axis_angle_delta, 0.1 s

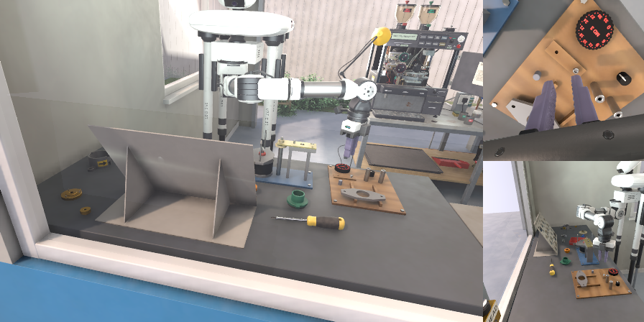R 512 502 112, -1 -1 -100, -83 55 0, 20. Base. Camera 1536 324 517, -89 -18 -43, -22 97 4

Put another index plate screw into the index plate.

position: -0.4 2.1 -2.7; rotation: 0.04 -0.02 1.00 13.8
base: 0.0 0.0 0.0
